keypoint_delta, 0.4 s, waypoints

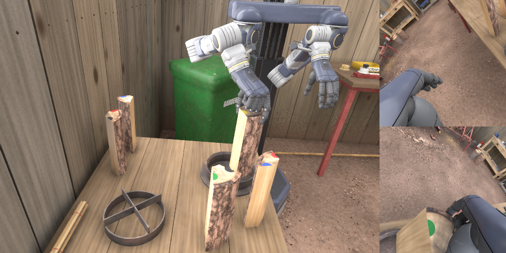R 200 320 665, 0 100 0, 70 0 -72, 46, tips 14 4 125, 15 85 126, 6 45 63, -10 43 56, -22 42 51. L 480 332 853, 0 100 0, -10 0 100, 96, tips 15 12 123, 21 -106 124, 4 -106 125, -13 -107 122, -28 -104 102. Base. Camera 586, 2 48 87, 100 -5 0

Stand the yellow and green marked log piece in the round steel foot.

R500508502510499488489499510t501529497i502472496m500500500r500500500l500500500 L500500500500500501500500501
